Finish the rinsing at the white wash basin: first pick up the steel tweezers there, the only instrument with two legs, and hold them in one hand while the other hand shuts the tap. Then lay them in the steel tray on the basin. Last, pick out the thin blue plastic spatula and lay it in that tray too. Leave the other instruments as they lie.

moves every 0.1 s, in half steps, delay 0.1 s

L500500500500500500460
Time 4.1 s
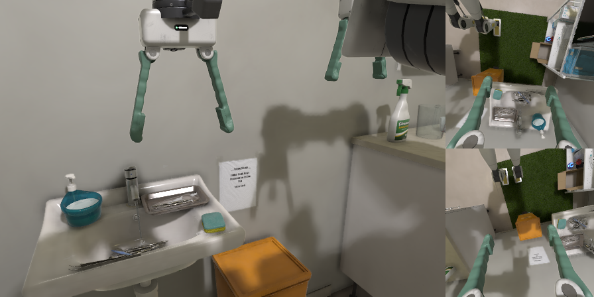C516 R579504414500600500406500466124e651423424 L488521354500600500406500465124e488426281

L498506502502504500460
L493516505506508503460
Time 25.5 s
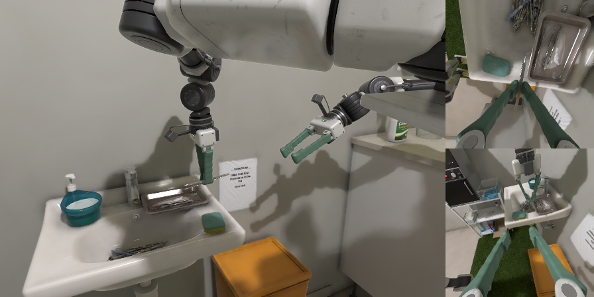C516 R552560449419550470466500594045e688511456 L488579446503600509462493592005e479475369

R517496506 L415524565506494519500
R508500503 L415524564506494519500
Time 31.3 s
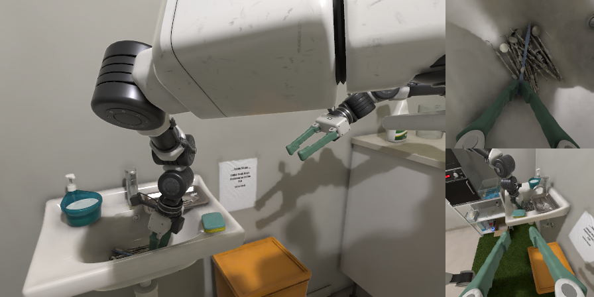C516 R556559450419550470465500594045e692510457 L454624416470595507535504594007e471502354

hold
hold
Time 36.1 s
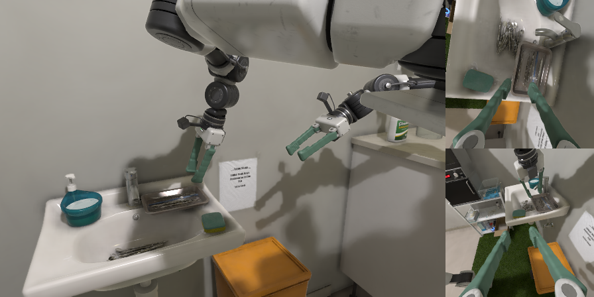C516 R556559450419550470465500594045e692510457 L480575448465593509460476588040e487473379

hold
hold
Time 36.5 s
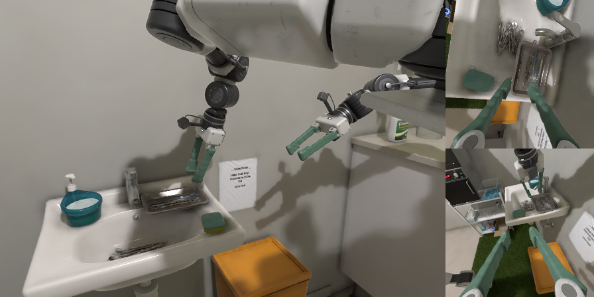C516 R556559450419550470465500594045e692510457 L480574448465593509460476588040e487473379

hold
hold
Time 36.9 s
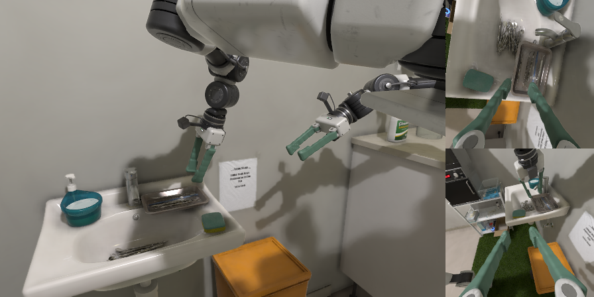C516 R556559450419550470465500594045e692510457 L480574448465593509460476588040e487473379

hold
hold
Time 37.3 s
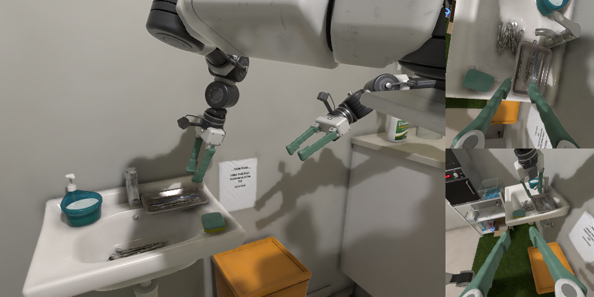C516 R556559450419550470465500594045e692510457 L480574448465593509460476588040e487473379

hold
hold
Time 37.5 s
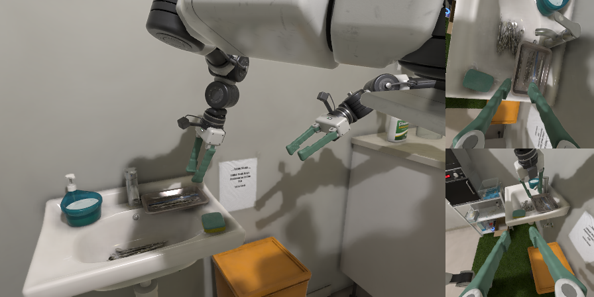C516 R556559450419550470465500594045e692510457 L480574448465593509460476588040e487473379

done
